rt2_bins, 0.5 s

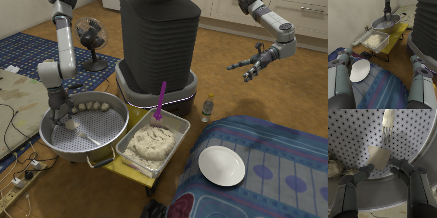R 319 -557 299, 12 -2 -99, 73 -67 10, 36, tips 0 -27 146, 12 26 147, -12 26 147. L 491 201 502, -6 -91 -41, -94 20 -29, 126, tips 0 75 145, 12 -74 147, -12 -74 147. Camera 1085 -425 994, -67 31 -68, 38 92 5

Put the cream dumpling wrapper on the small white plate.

0 129 127 119 131 143 59 183 128 128 128 128 128 128 128 128 128 128 128 128 128 128 128 0 128 128 128 128 128 128 128 128 128
